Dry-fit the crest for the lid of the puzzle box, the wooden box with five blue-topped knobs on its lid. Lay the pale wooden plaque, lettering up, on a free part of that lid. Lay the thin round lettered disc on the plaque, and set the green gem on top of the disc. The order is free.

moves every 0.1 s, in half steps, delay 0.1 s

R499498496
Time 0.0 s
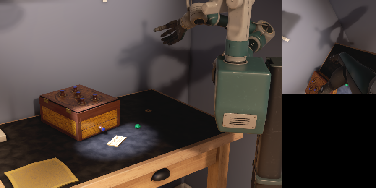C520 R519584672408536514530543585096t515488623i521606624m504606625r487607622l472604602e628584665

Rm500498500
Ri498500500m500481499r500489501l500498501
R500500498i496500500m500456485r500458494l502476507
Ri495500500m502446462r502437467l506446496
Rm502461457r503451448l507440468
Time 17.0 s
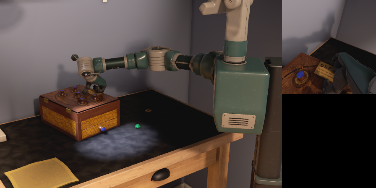C520 R438657682468590530569500573032t516514608i515579609m506543574r490540565l478539559e519609653

Rr500500501
Rr500500501
R503494497
R503480497
R508466500500498500500
R524456507500496500500
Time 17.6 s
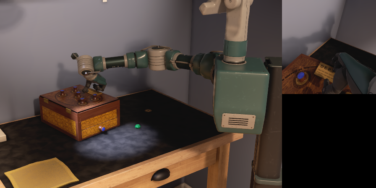C520 R438654682468590530569500573032t516514608i515579609m506544574r490540566l479539560e519608654

R547460516500494502500
R572484526500488502500
R590512535500484500500
R594530536500480500500
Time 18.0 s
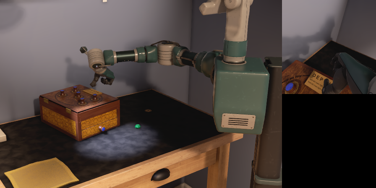C520 R449649687465589528563500577032t516514608i515579609m506544574r490540566l479539560e529605664

R592540532500478500500
R591546530500476500500
R590546533500476502500
R590548533500476502500
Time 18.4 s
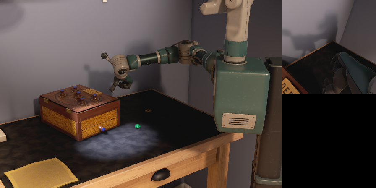C520 R468658695460589523550500587032t516514608i515579609m506544574r490540566l479539560e553607677

R590548533500478500500
R590548533500478500500
R588548533500476502500
R588550533499476502500
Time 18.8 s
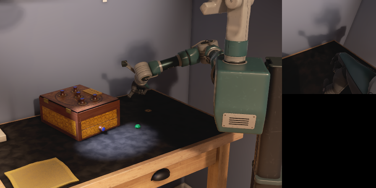C520 R487669702456588516534500594032t516514608i515579609m506544574r490540566l479539560e577607681

R583548532498478500500
R574546528500482500500
R561546523500486502500
R548544520500490502500
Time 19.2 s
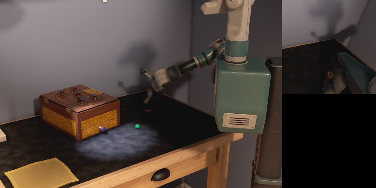C520 R503680709453588509520500598032t516514608i515579609m506544574r490540566l479539560e596604680

R534538515500494500500
R518530508500496500500
R505522503
R500512500
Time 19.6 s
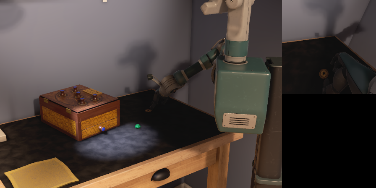C520 R509688712452587507515500599032t516514608i515579609m506544574r490540566l479539560e600603680

hold
hold
Rt500502498i500498498
R497498497t500502500i500498500
R493502496t500501499i500499499
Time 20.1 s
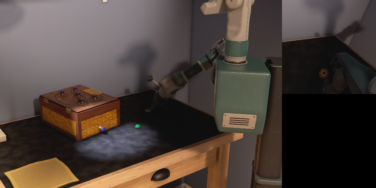C520 R508689713452587507515500599031t516515607i516578608m506544574r490540566l479539560e599603680

R491504496t500501500i500499500
R493504496t500504499i500496498m500500498r500500498l500500498
R493502496t501506499i501494498m500500497r500500497l500500497
R493504496t501500500i500501500m500500501r500500501l500500501
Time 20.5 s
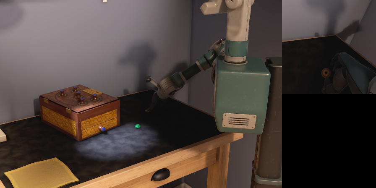C520 R506690712452587507515500599026t516518607i516575607m506544573r490540565l479539558e597604680

R493504496m500500502r500500502l500500502
R493506497t500497500
R495506497i500501500
R497508497
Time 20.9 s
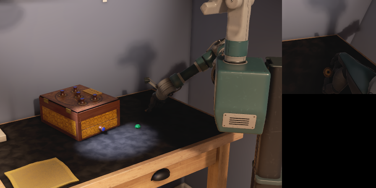C520 R504691712452587507515500599028t516517607i516577608m506544574r490540566l479539560e595605681

R499508496
R499508496
R501508498
R501510498
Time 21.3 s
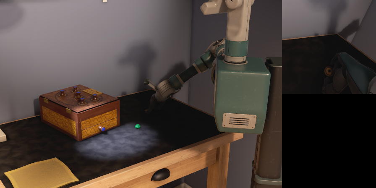C520 R504693712452587507515500599028t516517607i516577607m506544574r490540566l479539560e593606681

R501498498
hold
hold
hold
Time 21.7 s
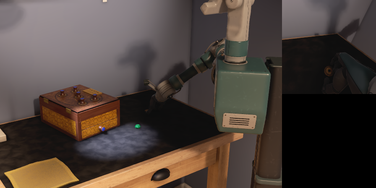C520 R504694712452587507515500599028t517517607i516577607m506544574r490540566l479539560e593606681

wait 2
Rt499500500
R501498498502500500500t500505500i500495500
R501498498501500498500
Ri501495500
Rt500502500i500495500
Rt500502500i500495500
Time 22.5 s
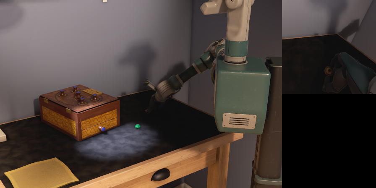C520 R504694712453588507515500599021t517521607i517572607m506544574r490540566l479539560e593606681

Rt500499500i500495500
Ri500499500
Rt500502499i500498499m500500498r500500498l500500499
Rt500504499m500500497r500500497l501500497
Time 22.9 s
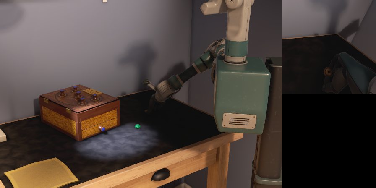C520 R504694712453588507515500599020t517521607i517568608m506544574r490540566l479539560e593606681

Ri500497499m500500497r500500497
R501496498t500502499m500500497r500500497l501500497
R500486498m500500497
R495472497r500501498l500501498
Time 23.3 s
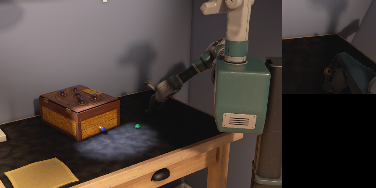C520 R504693712453588508515500599019t517523607i517569608m506544571r490540563l479539557e593606681

R485456489
R471446480500502500500
R453440474500506500500
R439438467500506502500
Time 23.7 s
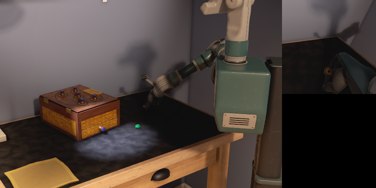C520 R501685710453588508516500599019t517523607i517569608m506544569r490541561l479540555e594605681

R430440463500508500500
R427440461502510500500
R425442460502510500500
R425444458500510500500
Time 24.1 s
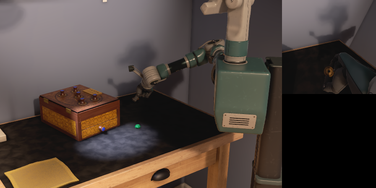C520 R486672703454588511522500598019t517523607i517569608m506544569r490541561l479540555e583607681

R425446458500510502500
R425446458500510502500e413498487
R425446458502512500500
R423444458502510500500
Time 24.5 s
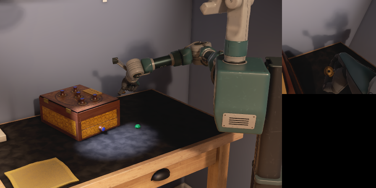C520 R470661694454588514529500596019t517523607i517569608m506544569r490541561l479540555e566608680

R421450459500510502500
R423456460500510502500
R428464463502508501500
R433476468502506501500
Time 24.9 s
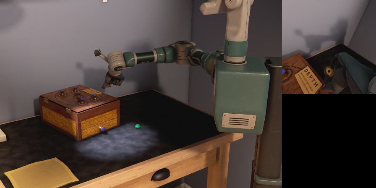C520 R453650686456588517536500593019t517523607i517569608m506544569r490541561l479540555e546607674

R445496476500506500500
R457512483500504500500
R475522491
R489524498
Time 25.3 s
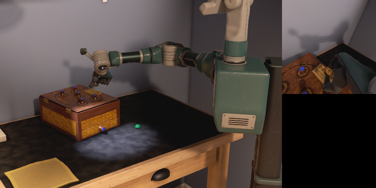C520 R440649681457588519540500592019t517523607i517569608m506544569r490541561l479540555e533607666

R498514500
hold
hold
hold
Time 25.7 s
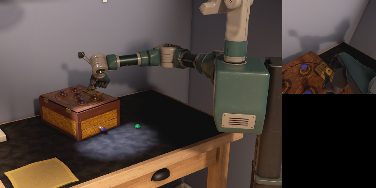C520 R439652681457588519540500592019t517523607i517569608m506544569r490541561l479540555e532609665

R503498497
R502500500
R499502502
R496506501
R496508501
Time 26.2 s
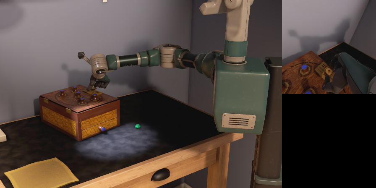C520 R438653682456588519540500592019t517523607i517569608m506544569r490541561l479540555e531609665

R499508502
R500508502
R500508500
R500508500
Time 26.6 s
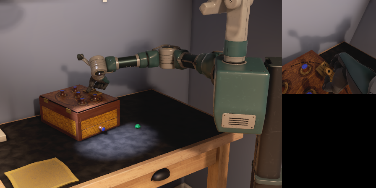C520 R437655682457588519540500592019t517523607i517569608m506544569r490541561l479540555e531610664

R501508498
R501508498
R501508498
R503498497
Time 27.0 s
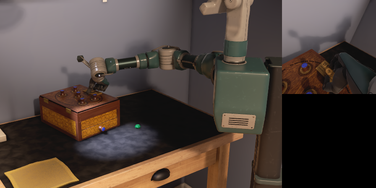C520 R437657682456588519540500592019t517523607i517569608m506544569r490541561l479540555e530610664

hold
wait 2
R501498498
hold
Rt499501500i501497499
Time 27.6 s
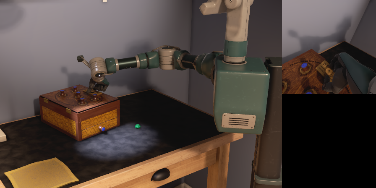C520 R437657682456588519540500592019t517523607i517569608m506544569r490541561l479540555e531610664

Ri500499500
Rt500499500i500501500
R501498498t500498500i500502500
Rt500497500i500503500
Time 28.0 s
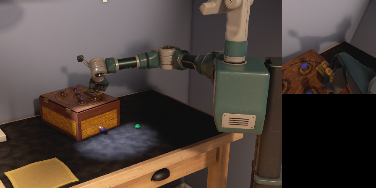C520 R437657682456588519540500592019t517522607i517570608m506544569r490541561l479540555e530610664

Rt500497500
Rt499497500i499503500
hold
Rt500499500m500500502r500500502l500500501
Rt500501500i500501500
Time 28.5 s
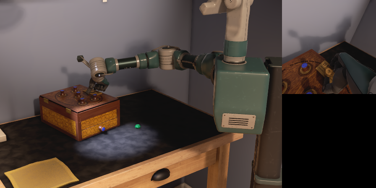C520 R437657682456588519540500592026t516518607i516574608m506544569r490541561l479540555e530610664

R501496498t500501500r500500501
R501494498m500500501r500500501l500499501
R503494497m500500502r500500502l500500501
R503496497m500500503l500499502
Rr500500502l501499502
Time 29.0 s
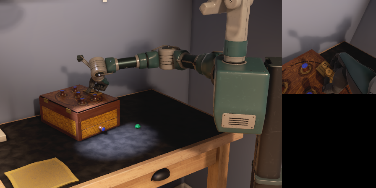C520 R437656682456588519540500592025t517519607i516575608m506544571r490540563l478540556e530610664

Rr500500502l501499502
Rm500500501
R501494498l500500501
R505482497
R513470493
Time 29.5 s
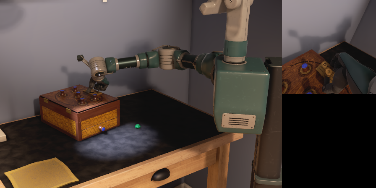C520 R437656682456588519540500592025t517519607i516575608m506544574r490540566l479539559e530610664

R533468484
R558472474500496500500
R580480463500492500500
R595490457500488498500
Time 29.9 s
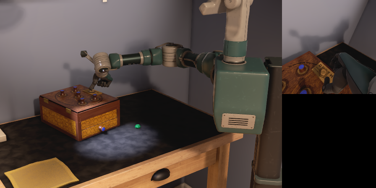C520 R443650680456588519539500592025t517519607i516575608m506544574r490540566l479539559e536608668

R600500454498486499500
R602508454498484499500
R602516454499482496500
R600524454499482496500
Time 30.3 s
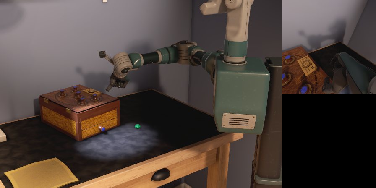C520 R464649671455588514530500596025t517519607i516575608m506544574r490540566l479539559e553607676

R595536457497484497500
R589550461498484499500
R576568466500482498500
R563582471500482498500
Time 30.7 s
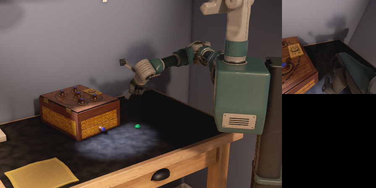C520 R484657662454589508517500598025t517519607i516575608m506544574r490541566l479539559e569608680

R543586480499484496500
R528584487500488498500
R515574492498492499500
R507562496498494499500
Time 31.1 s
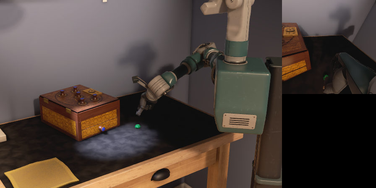C520 R494675658455589504506499600025t517519607i516575608m506544574r490541566l479539559e575611681

R503546497500496500500
R503532497
R503516497500498500500
hold
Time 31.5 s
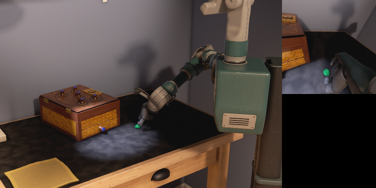C520 R494686658455589502503500600025t517519607i516575608m506544574r490540566l479539559e574614681

hold
hold
R500498498
R498502500
R497504503
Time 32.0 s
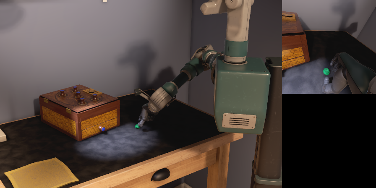C520 R494687658455589501503500600025t517519607i516575608m506544574r490541566l479539559e574614681

R497506503
R496508501e492494500
R496508499e492496500
R496506501
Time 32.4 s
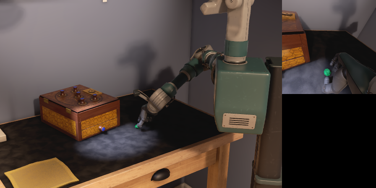C520 R493689659455589501503500600025t517519607i516575608m506544574r490541566l479539559e573614681

R500510500
R500510500
R501510498
R501508498
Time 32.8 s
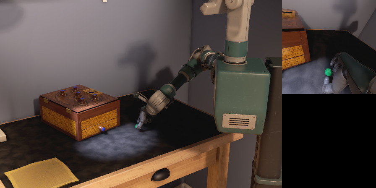C520 R492691659455589501503500600025t517519607i516575608m506544574r490541566l479539559e572615680

R501510498
R501510498
R501510498
R501508498
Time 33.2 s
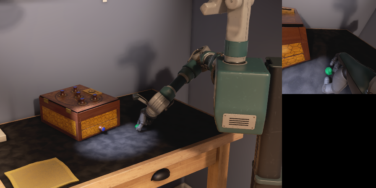C520 R492693659455589501503500600025t517519607i516575608m506544574r490541566l479539559e571615680

R501498498
hold
hold
hold
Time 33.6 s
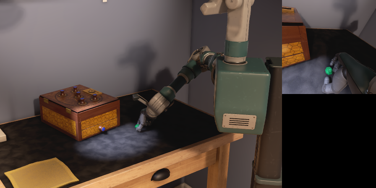C520 R492694659455589501503500600025t517519607i516574608m506544574r490541566l479539559e571616680

hold
Ri500500499
Rt500501500i500498500
Rt500504500i500495500
hold
Ri500495500
Ri500495500
Rt501503500i501495500
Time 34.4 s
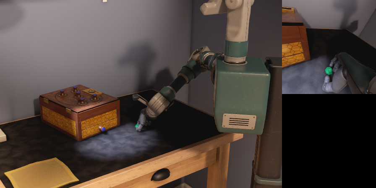C520 R492694659455589501503500600018t517523607i517569608m506544574r490541566l479539559e571616680

Rt501503500i501495500
Rt501504500i501495500
Rt500500499i500499500
Rt500501499i500498499m500500499r500500499l500500499
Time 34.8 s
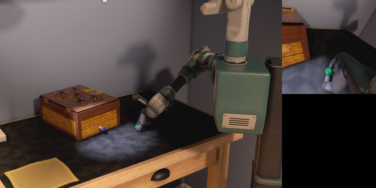C520 R492694659455589501503500600013t517526607i518564608m506544574r490541566l479539559e571616680

Rt499502499i500497498m500500497r500500497l500500498
R501498498t500504499i500496498l501500497
R501486498m500500497r500500497
R501470498m500500497r500500497l501501498
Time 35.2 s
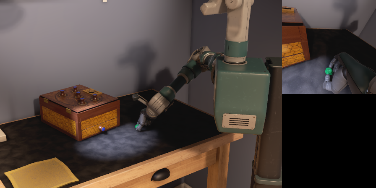C520 R492694659455589501503500600012t517527606i518564608m506544572r490540563l479539557e571616680

R501450498m500500497l500501498
R500432498500498500500m500500497r500501498
R492412502500494500500
R485400506500492500500r499501498l500501499
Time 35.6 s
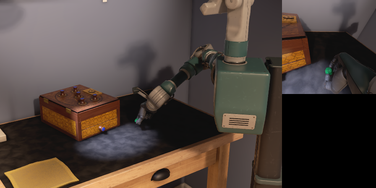C520 R492684659455589501502500600011t517527606i518564608m506544568r490541561l479540555e574612681

R474398510500490500500
R458402516502490500500
R442414524502490500500
R427428531500488500500
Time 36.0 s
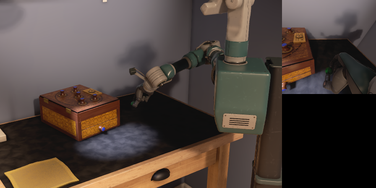C520 R487662662456590498495500600011t517527606i518564608m506544567r490542559l479541554e579608681

R416446538500488502500
R409462542500490502500e454494496
R405476543500490502500e445496492
R403484543502490501500e440498489
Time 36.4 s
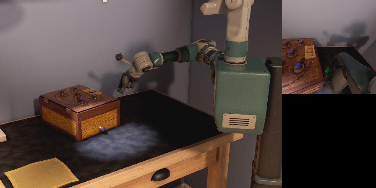C520 R469650670456590494486500599011t517527606i518564608m506544567r490542559l478541554e571606681

R409490540502490500500e440498487
R416496536502492501500
R431502528502494501500
R443510521500496502500
